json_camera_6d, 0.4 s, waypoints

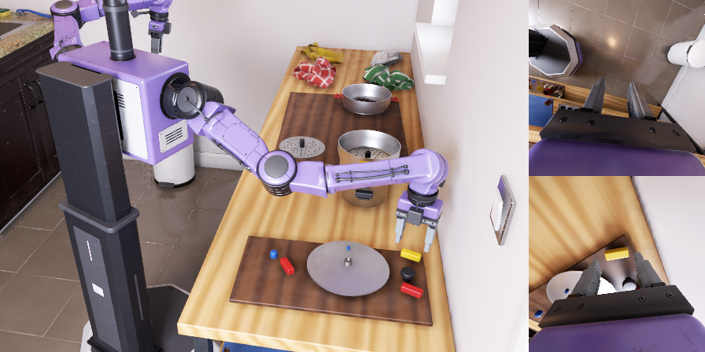R 365 159 1291, 0 85 52, 87 26 -43, 60. L -412 -477 2010, -18 83 53, 8 -52 85, 40. Base. Camera 871, 0 -85 -52
{"right": {"position": [0.365, 0.159, 1.291], "rotation": [0.501, -0.451, 0.739, 0.866, 0.262, -0.427], "gripper": 0.060}, "left": {"position": [-0.412, -0.477, 2.010], "rotation": [-0.981, -0.193, -0.022, 0.084, -0.524, 0.848], "gripper": 0.040}, "base": [0.000, 0.000, 0.000]}

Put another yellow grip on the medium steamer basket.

{"right": {"position": [0.367, 0.193, 1.314], "rotation": [0.508, -0.445, 0.738, 0.861, 0.271, -0.429], "gripper": 0.060}, "left": {"position": [-0.412, -0.477, 2.010], "rotation": [-0.981, -0.193, -0.022, 0.084, -0.524, 0.848], "gripper": 0.040}, "base": [0.000, 0.000, 0.000]}
